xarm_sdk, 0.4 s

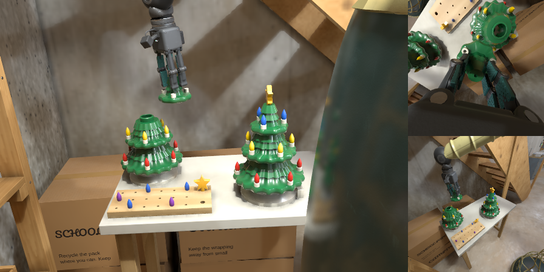R 924 -52 295, 2 -10 -99, 98 18 0, 39. Base. Camera -21 276 504, 85 -37 -36, -42 -91 -6
arm.set_servo_cartesian([923.6, -51.7, 295.5, -180.0, 6.1, 100.1])
arm.set_gripper_position(296)
base.move(0.0, 0.0, 0.0)

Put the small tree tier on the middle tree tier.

arm.set_servo_cartesian([943.7, 30.6, 277.4, -180.3, 6.3, 100.5])
arm.set_gripper_position(223)
